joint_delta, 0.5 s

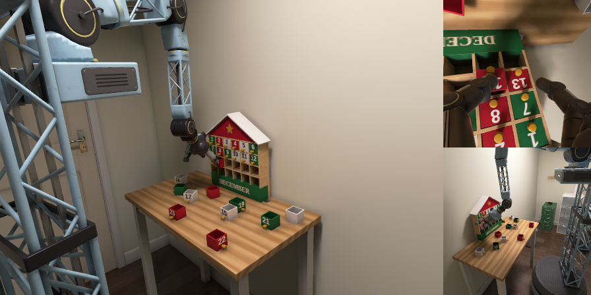R joints -13 72 0 112 2 -49 -68, 738 139 170, 70 12 -71, 9 96 25, 61, tips 0 -43 176, 30 124 157, 0 41 178, -30 124 157. Torso joints 859. Camera -294 -697 562, 78 57 -25, 57 -82 -7

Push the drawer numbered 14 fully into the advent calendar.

R510499496470484531505499t500500500i500500500m500500500r500500500
